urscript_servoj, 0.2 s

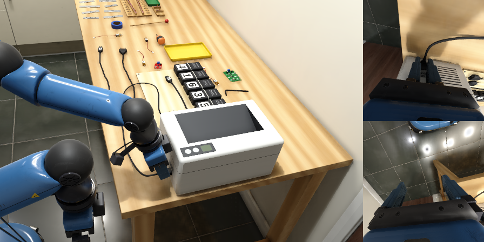R joints -3 7 107 0 -113 3, 466 -198 101, 0 0 -100, 0 100 0, 94. L joints -25 38 47 -10 -70 33, 663 -20 53, 31 3 -95, -10 99 0, 19. Torso joints 725. Camera 533 -569 739, 22 71 -66, 97 -22 8
servoj([-0.0459, 0.1173, 1.8611, 0.0001, -1.9788, 0.0459]) # right
rq_move(0) # right
servoj([-0.4399, 0.6714, 0.8189, -0.1690, -1.2219, 0.5812]) # left
rq_move(205) # left
set_torso([0.725])

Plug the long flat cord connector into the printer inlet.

servoj([-0.0459, 0.1167, 1.8620, 0.0000, -1.9786, 0.0459]) # right
servoj([-0.4409, 0.6694, 0.8200, -0.1720, -1.2201, 0.5831]) # left
rq_move(254) # left
